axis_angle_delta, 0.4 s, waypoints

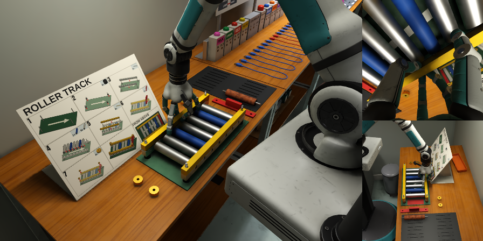R 553 12 62, -1 2 -100, 98 21 0, 15, tips 0 -17 145, 89 -29 145, 9 12 145, -9 11 146, -89 -29 145. Base. Camera -41 501 662, 60 -50 -63, -65 -76 -1

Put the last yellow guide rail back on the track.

position: 0.0 -0.1 -0.3; gripper: 1.7; thumb: 0.0 -0.1 0.0; index: 0.0 0.0 0.0; middle: 0.1 0.0 0.0; ring: -0.1 0.0 0.0; little: -0.1 -0.1 0.0
